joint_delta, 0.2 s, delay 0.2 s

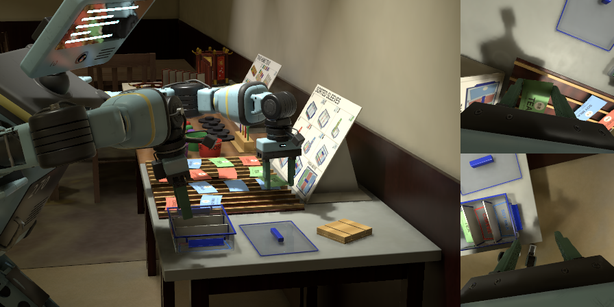R joints 145 39 -100 118 96 -80 57, 476 -136 136, 19 5 -98, 36 -93 2, 68. L joints 124 38 -87 71 89 -92 -29, 639 287 74, 2 0 -100, -88 -47 -1, 56. Torso joints 305. Base. Camera 807 -1562 625, -16 96 -25, 99 16 0

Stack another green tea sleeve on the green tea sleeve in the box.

R498500499500498501500500 L517536503677509508887498 T501 B500500500
